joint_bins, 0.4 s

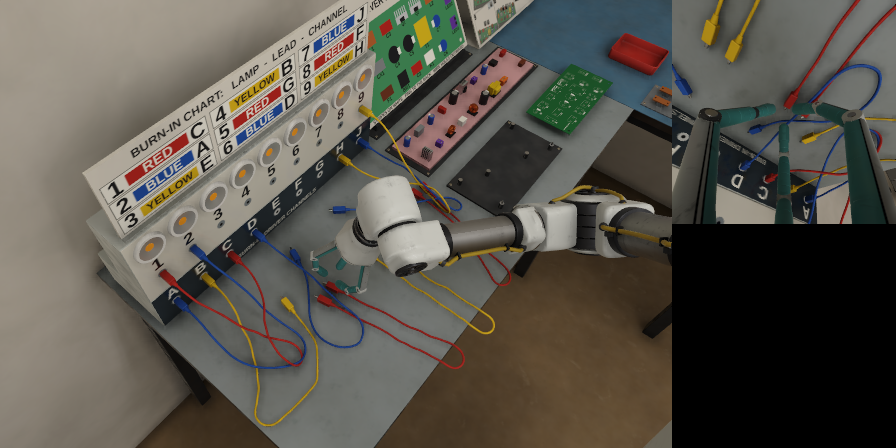R joints 30 35 -48 117 33 -95 -41, 558 -165 55, 31 2 -95, -8 100 0, 25, tips 0 -19 199, 16 10 199, -16 9 199. Torso joints 452. Base. Camera 266 264 957, 32 -48 -82, -82 -57 1

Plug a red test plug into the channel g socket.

123 127 123 123 123 138 125 36 128 128 128 128 128 128 128 128 128 128 128 128 128
